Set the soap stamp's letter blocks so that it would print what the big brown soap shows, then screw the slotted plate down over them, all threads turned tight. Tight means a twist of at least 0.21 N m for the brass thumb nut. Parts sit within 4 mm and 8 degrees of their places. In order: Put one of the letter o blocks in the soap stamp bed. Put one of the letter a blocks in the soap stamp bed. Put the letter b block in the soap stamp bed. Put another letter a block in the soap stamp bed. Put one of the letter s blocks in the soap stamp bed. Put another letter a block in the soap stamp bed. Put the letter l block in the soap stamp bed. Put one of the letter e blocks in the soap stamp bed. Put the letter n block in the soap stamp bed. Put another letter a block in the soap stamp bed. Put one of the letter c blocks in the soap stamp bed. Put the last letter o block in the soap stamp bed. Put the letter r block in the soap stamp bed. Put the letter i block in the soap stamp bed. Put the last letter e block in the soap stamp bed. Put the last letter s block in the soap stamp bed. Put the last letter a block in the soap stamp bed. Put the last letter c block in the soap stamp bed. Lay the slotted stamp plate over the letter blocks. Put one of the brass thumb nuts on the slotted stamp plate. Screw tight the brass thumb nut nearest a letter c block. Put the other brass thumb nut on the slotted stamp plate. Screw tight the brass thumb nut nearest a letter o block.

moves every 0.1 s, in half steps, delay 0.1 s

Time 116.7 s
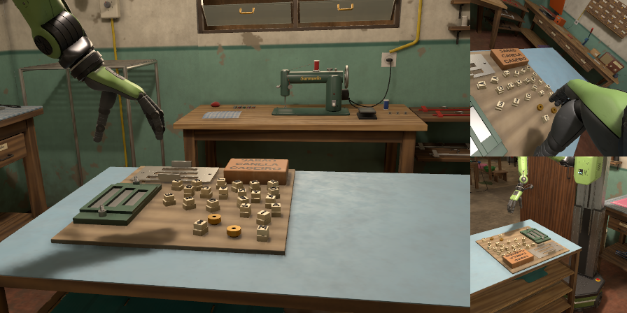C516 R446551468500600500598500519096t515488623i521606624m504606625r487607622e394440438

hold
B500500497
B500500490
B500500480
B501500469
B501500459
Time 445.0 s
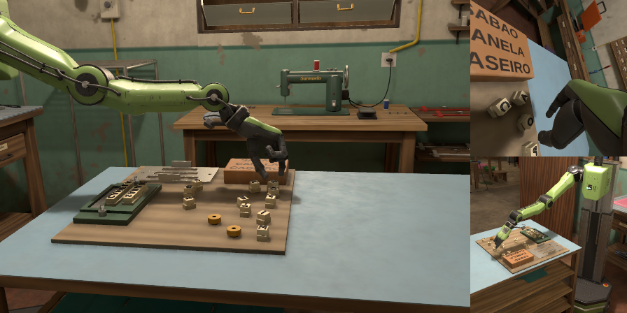C516 R520585504521587455591500542016t515526624i515568625m507544574r490540566e417532513

R496546510477474489500
R496554510481478489500
R500542504490488494500
R500524502
hold
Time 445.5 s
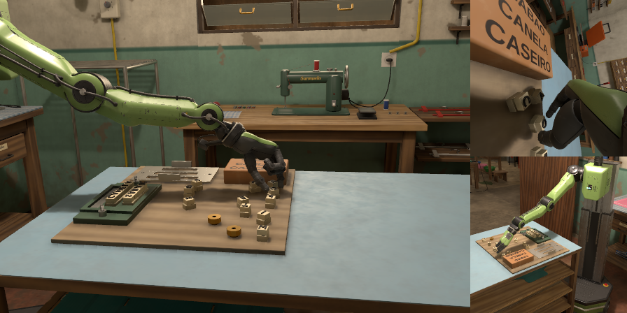C516 R520595506533579449583501555016t515526624i515568625m507544574r490540566e415535515

R500500502500500498500
hold
hold
Rt500504500i500496500
Rt500505500i500495500
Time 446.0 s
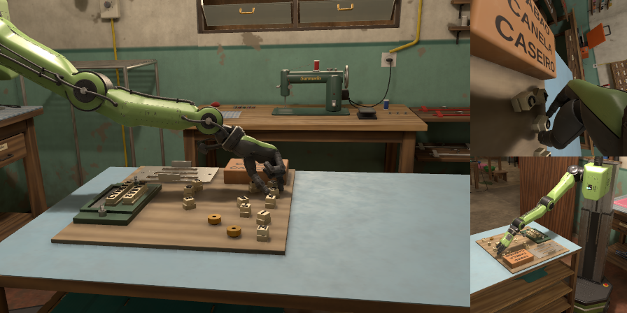C516 R520595506534579449583500555014t515526624i515567625m507544574r490540566e415535515

Rt500505500i500495500
Rt500504500i500495500
Rt500500499i500499500
Rt500502499i500497499m500500499r500500499
Rm500500498r500500498
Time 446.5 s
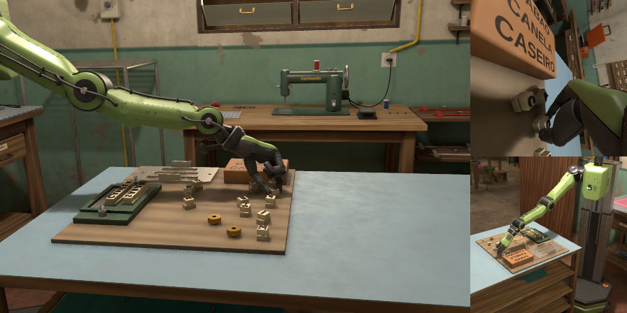C516 R520595506534579449583500555009t515529624i515563626m507544574r490540566e415535515

Rt500504500i500496499m500500497r500500497
hold
Rm500499498
hold
R500494500
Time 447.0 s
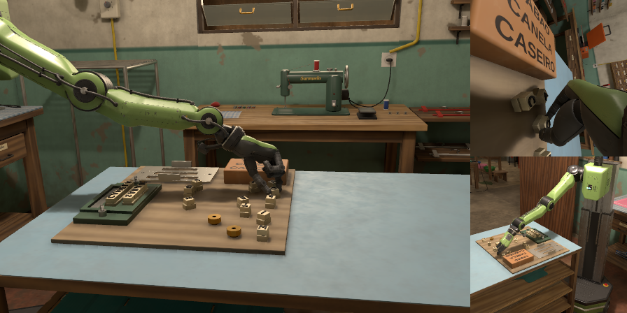C516 R520595506534579449583500555008t515530625i515562625m507544571r490540563e415535515

R500474500500502500500
R496454498
R478448499500504500500
R458454500500504500500
R436468499500504500500
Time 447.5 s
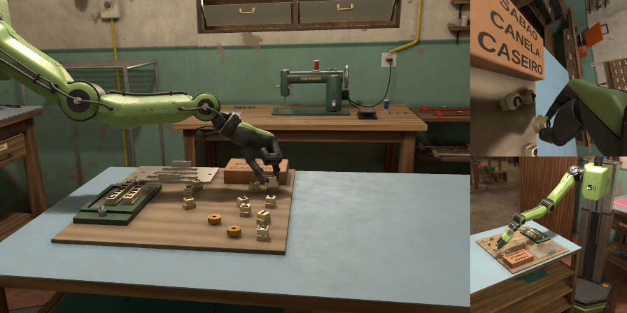C516 R516585506533579448585500553008t515530625i515562625m507543570r490540563e408544512

R414484500
R396496499500502500500
R384498498500502500500
R378498498500502500500
R374500500
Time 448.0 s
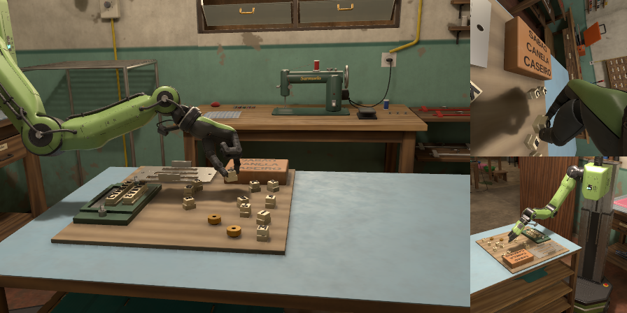C516 R488583506532579447586500552008t515530625i515562625m507543570r490540563e385562502

R376500498
R378502498500500502500
R390508499500498502500
R424532500500494500500
R462554500500492500500
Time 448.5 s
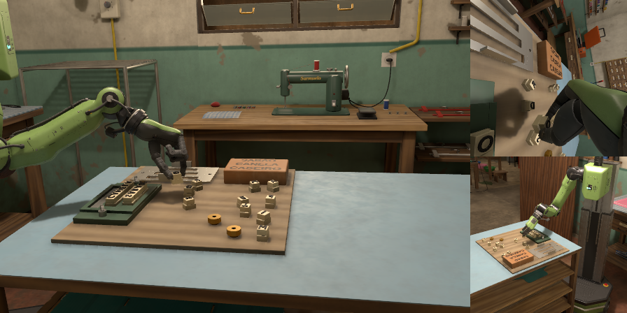C516 R459586506534579448584499554008t515530625i515562625m507543570r490540563e360568490

R486558499500494502500
R498546500500496502500
R500524502
R498508502500498500500
hold
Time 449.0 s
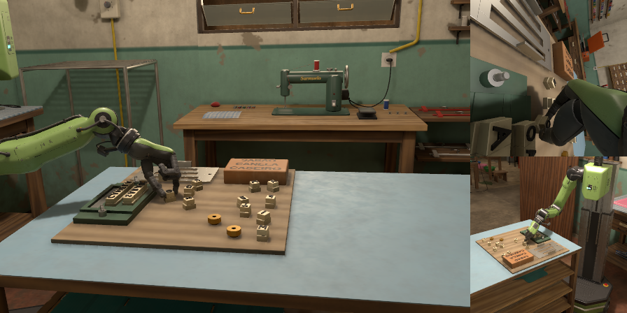C516 R458595506535579449582500557008t515530625i515562625m507543570r490540563e355569490

R500500500
R502498500504504502500
R506498498514522509500
R508498498527540515500
R508498498533548514500
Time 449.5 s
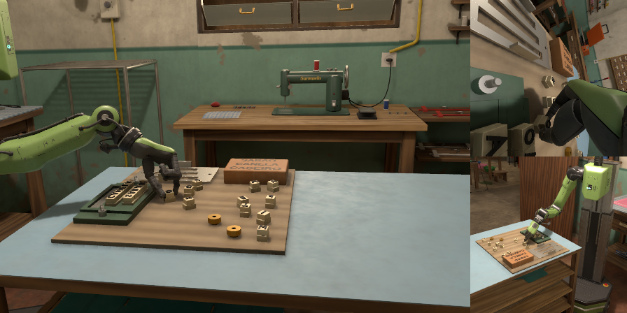C516 R458595505523585453590500544008t514530625i515562625m507543570r490540563e359569491

R506498498533552512500
R504498496532552508500
R504498494532552504500t502504499i500498500
R504498492532554500500
R502498492532554498500
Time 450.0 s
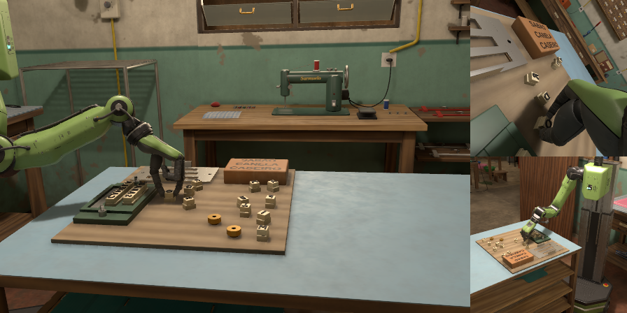C516 R458595505500597477600500497007t515531624i515563626m507543570r490540563e367567493

R500500494532554496500
R500500494528548495500
R500500496516530495500
hold
hold
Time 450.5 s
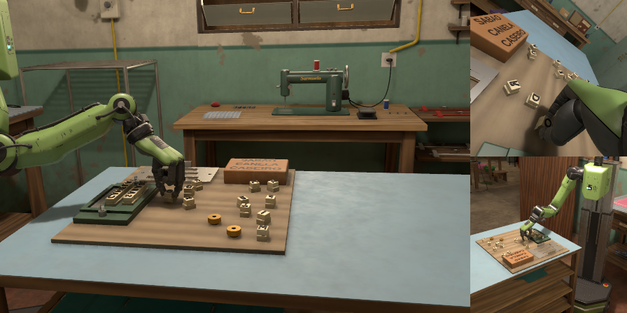C516 R458595505499600497593500464007t515531624i515563626m507543570r490540563e368566492

hold
hold
hold
R498502500500500500500
hold
hold
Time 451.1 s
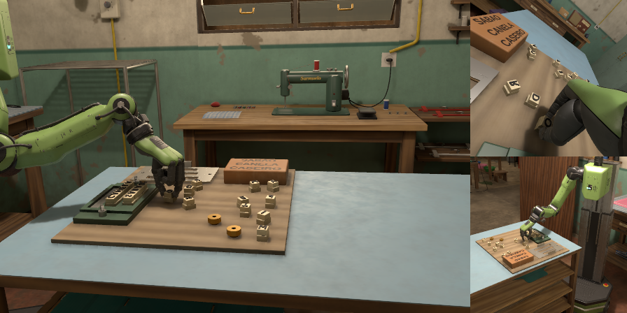C516 R458595505499600497593500464007t515531624i515563626m507543570r490540563e368566492

Rt500502500i501496499
Rt500501500i500498500
Rt500499500i500501500
Rt500499500i499502500
Rt500497500i499503500
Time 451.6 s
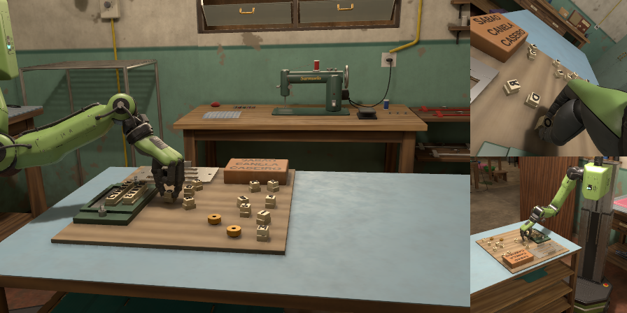C516 R458595505499600497593500464009t515530624i515564626m507543570r490540563e368566492

Rt500496500i499504500
Ri500505500m500500501r500500501
Ri500503499m500500502r500500502
Rt500499500i500501499
Ri500499500m499500502r500500502
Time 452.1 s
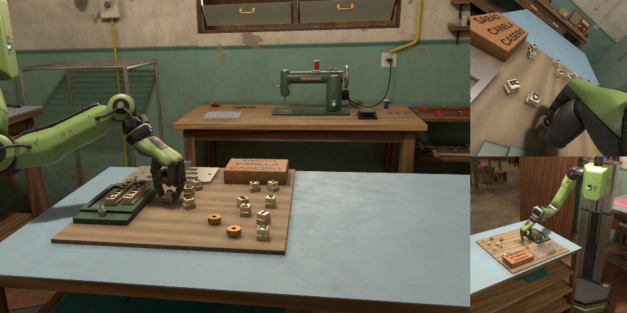C516 R458595505498600497593500464015t515526624i515569626m506543573r490540565e368566492

Ri500499500m499500502
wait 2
R500496500
R500488500
R500480500502508498500
R500476498508518496500
R500480498510518496500
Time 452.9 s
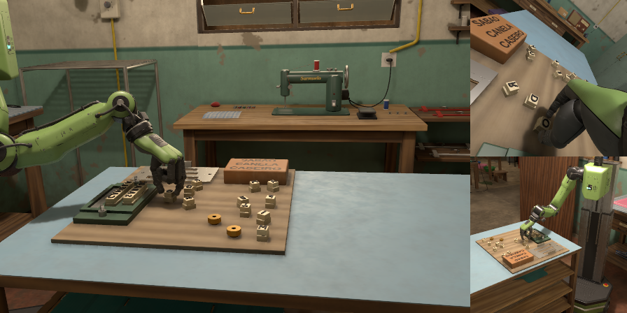C516 R458593505499600498592500461015t515526624i515568625m506543574r490540566e369566491

R500490500
hold
hold
R502516502496490502500
R502530502492484504500
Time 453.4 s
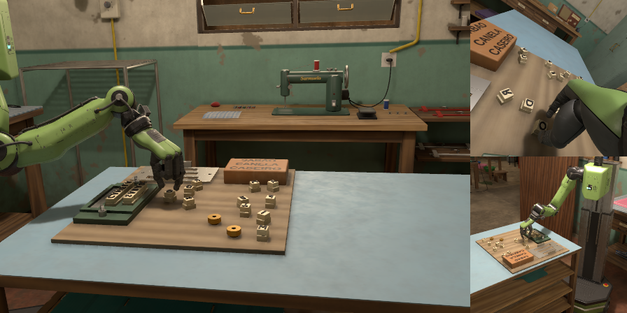C516 R458591505501600501590500456015t515526624i515568625m506543574r490540566e369566491

R502524502494488504500
R500508500
hold
hold
Rt500504500i500495500
Rt500505500
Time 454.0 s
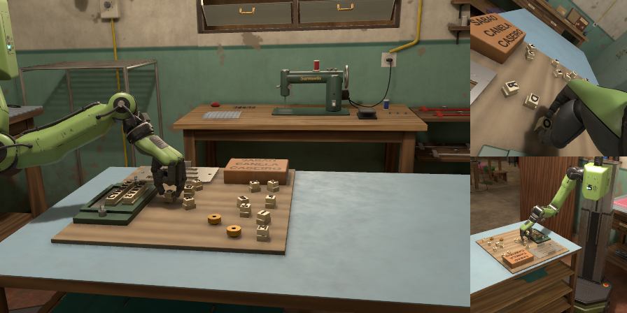C516 R458595505499600498593500462014t515527624i515567626m506543574r490540566e368566492

Rt500505500i500494500
Rt500505500i501494500
Rt500500499i500496500
Rt500503499i500496499m500500499r500500499
Rm500500498r500500498
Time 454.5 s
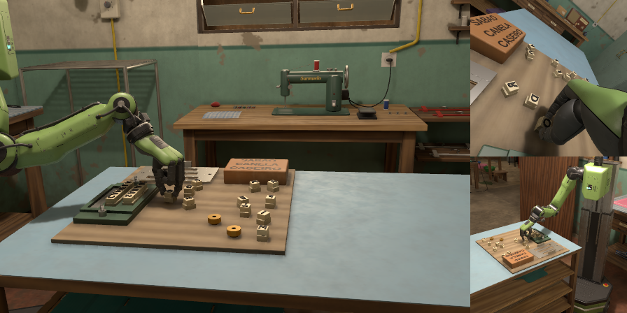C516 R458595505499600498593500462008t515530625i515562626m506543574r490540566e368566492

Ri500498499
Rm500500498r500500498
hold
hold
R500474502500504500500
R496448502500506498500
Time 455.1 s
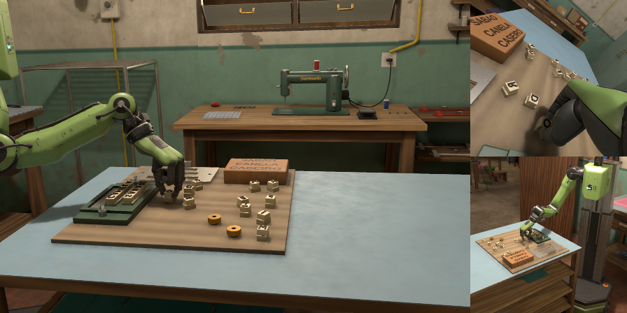C516 R458593505498600498592501461008t515530624i515562626m506543571r490540563e369566492

R470438509500504494500
R437446519502500492500
R405468529503490488500
R387488533503480486500
R387500533503476488500
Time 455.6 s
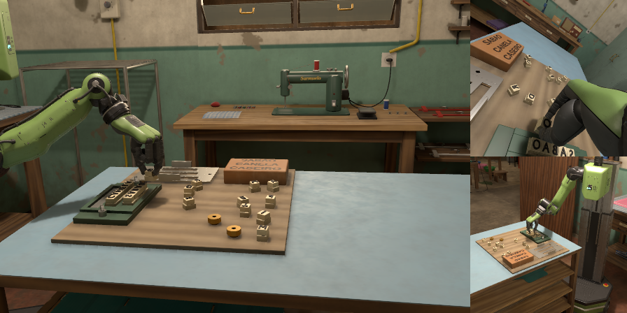C516 R438582511509600500595491468008t515530624i515562626m506543571r490540563e355567485

R403502531505476488500
R425506526506478492500
R447508521504482494500
R471508511
R490504504500496500500
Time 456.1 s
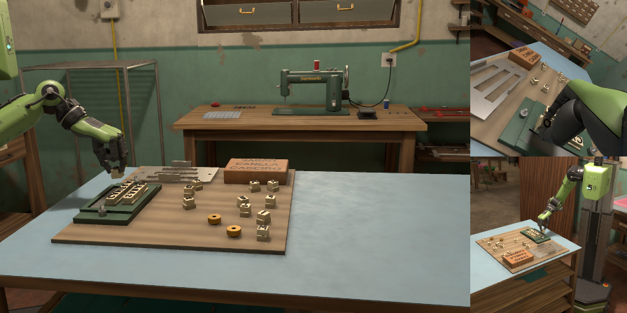C516 R423583516515599505597486482008t515530624i515562626m506543571r490540563e334563476

hold
hold
hold
hold
R498512500504502500500
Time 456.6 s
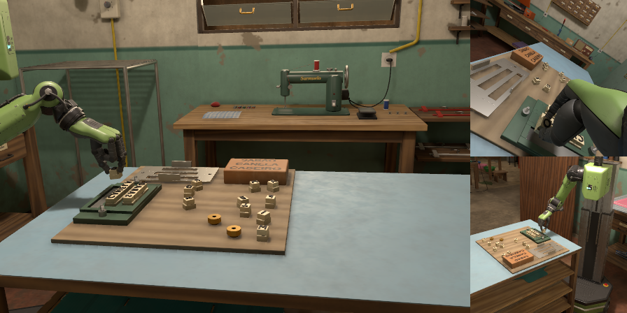C516 R423583516515599505598486483008t515530624i515562626m506543571r490540563e334563477

R498524498508502498500
R498526498508502498500
R498524498506502500500
R498520500506500500500
R498516502
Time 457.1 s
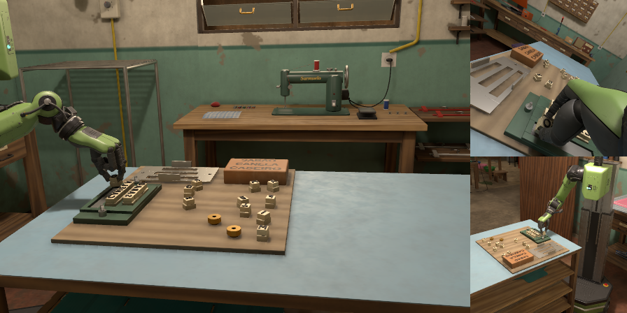C516 R423589516516598511597486480008t515530624i515562626m506543571r490540563e330561475

R496508502504500500500
R496502502
R500502504494500506500
R504506508487498515500
R508506510485498519500
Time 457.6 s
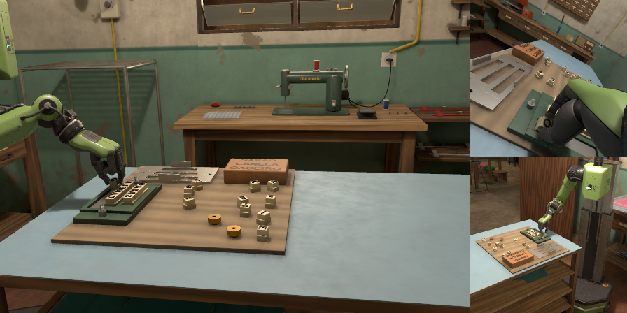C516 R422591517512599508598490481008t515531624i515563626m506543571r490540563e331564479

R508506508487498519500
hold
R502500500498500504500
hold
hold
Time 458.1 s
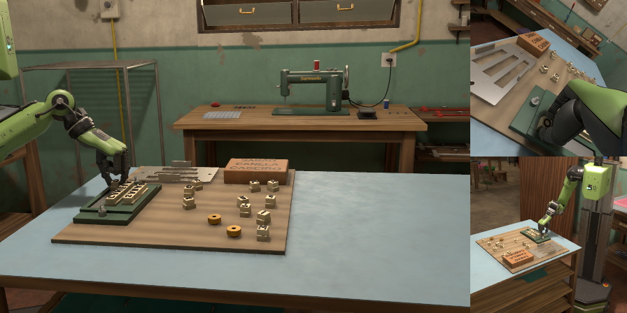C516 R423591517503600502598498482008t515531624i515563626m506543571r490540563e336568486

Rt501502499m500500499
Rt500501500i500499500
Rt500499500i500501500m500500501
Rt500498500i500502500m500500501
Rt500497500i500504500
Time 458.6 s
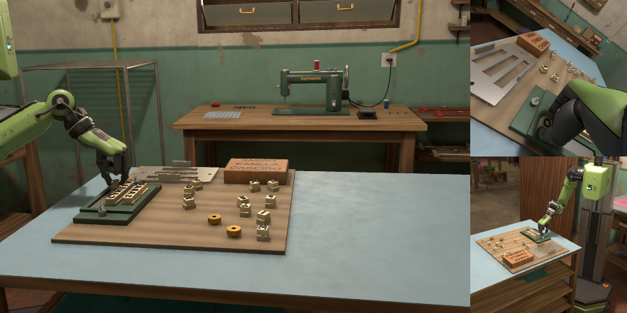C516 R423591517503600502598498482009t515529624i515564626m506544572r490540563e336568486

Rt500497500
Rt500499500r500500501
Ri499503500
hold
Ri499503500
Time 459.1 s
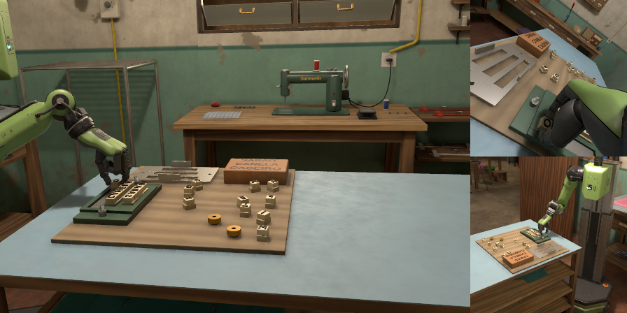C516 R423591517503600502598497482013t515527624i515566626m506544572r490540564e336568486

hold
R500496500i499503500
R500488500498500500500
R500478500
R504472502496498498500i500499500
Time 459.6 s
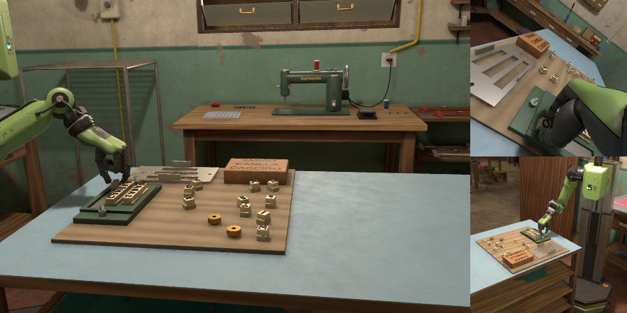C516 R423589517503600501598497482014t515528624i514569626m506544572r490540564e337568486

R520474505492494500500m500500501r500500501
R540480508488486503500i500498500m500500502
R567490515480474503500r500500502
R587498518472460503500
R601500519468452500500i500499500m500500501
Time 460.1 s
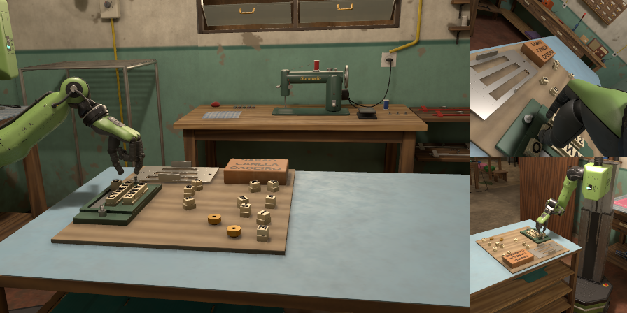C516 R436585519502599487600498502013t515527624i515567626m506543573r490540566e352571495

R609500521466448498500
R611502521466446494500
R605502521467448490500
R593504518471456487500
R579508512475466489500
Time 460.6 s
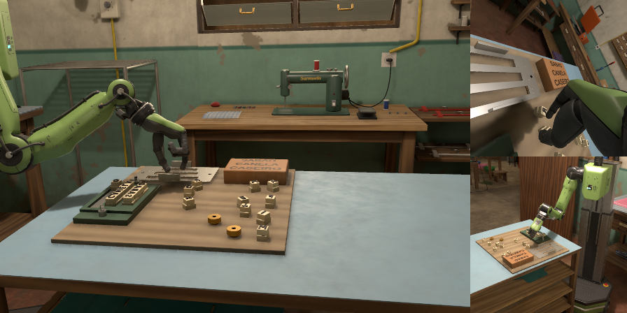C516 R465585523519591463589500546013t515528624i515567626m506543574r490540566e372569508

R551520510484478491500
R526530505492486494500
R508524502
hold
hold
